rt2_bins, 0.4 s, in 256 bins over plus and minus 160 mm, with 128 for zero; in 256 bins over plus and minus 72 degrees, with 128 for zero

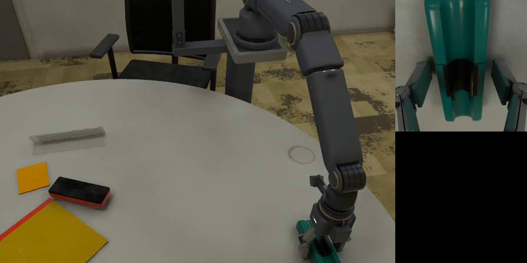R 678 9 20, 0 0 -100, 0 100 0, 69. Camera 1088 -329 744, -76 12 -64, 16 99 0

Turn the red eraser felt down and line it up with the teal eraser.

0 123 118 156 126 130 131 21
